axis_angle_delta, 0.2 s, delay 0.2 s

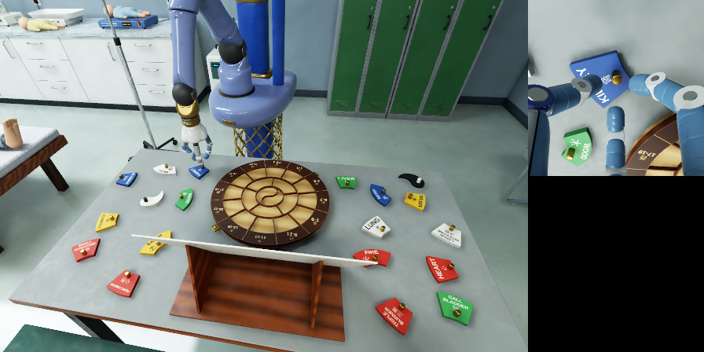R 424 10 59, -1 0 -100, -5 100 1, 30, tips 0 -23 147, 20 11 147, -20 11 147. Base. Camera 1088 535 659, -70 -29 -65, -35 93 -3

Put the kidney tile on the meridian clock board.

position: 0.0 0.0 -0.2; rotation: -0.27 -0.93 -0.24 0.2; gripper: 3.0; thumb: 0.0 -0.1 0.0; index: 0.0 0.0 0.0; middle: 0.0 0.0 0.0
